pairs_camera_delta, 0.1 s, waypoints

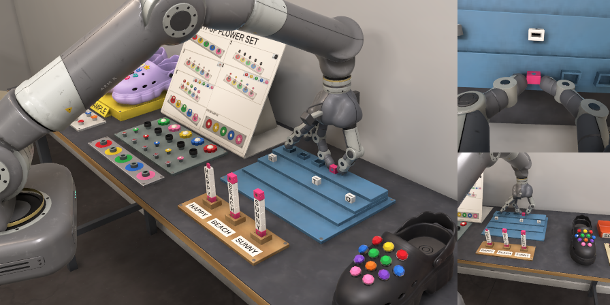R 240 21 1278, 7 89 46, -59 -33 74, 15, tips 0 -21 176, 30 123 158, 0 17 178, -30 123 158. Base. Camera 666, -7 -89 -45

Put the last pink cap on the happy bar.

position x=-1 y=-3 z=-2 rotation rx=-0.2 ry=-0.3 rz=+0.3 grip=-14 thumb thumb_x=+0 thumb_y=+4 thumb_z=-1 index index_x=+0 index_y=-8 index_z=+6 middle middle_x=+0 middle_y=-6 middle_z=-1 ring ring_x=+0 ring_y=-8 ring_z=+6 | base forward=+1 left=+0 turn_left=+0.0
